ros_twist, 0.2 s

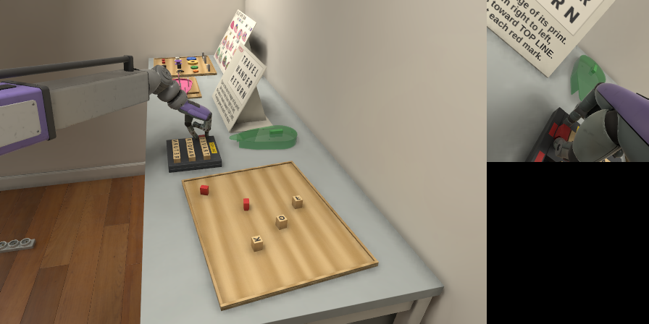R 772 435 861, 1 -3 -100, 94 -34 2, 2, tips 15 33 122, 15 67 123, 7 32 73, -8 29 67, -17 31 58. Base. Camera 329 -473 1385, 47 70 -53, 83 -55 1

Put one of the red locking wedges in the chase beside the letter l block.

twist: {linear: {x: 0.000, y: 0.000, z: 0.000}, angular: {x: 0.00, y: 0.00, z: 0.00}}
gripper: {position: 0.006}
thumb: {thumb_x: 0.000, thumb_y: -0.018, thumb_z: 0.004}
index: {index_x: 0.000, index_y: 0.026, index_z: 0.001}
middle: {middle_x: 0.000, middle_y: 0.000, middle_z: 0.000}
ring: {ring_x: 0.003, ring_y: 0.000, ring_z: 0.006}
little: {little_x: 0.000, little_y: 0.000, little_z: 0.000}
cmd_vel: {linear: {x: 0.000, y: 0.000}, angular: {z: 0.00}}
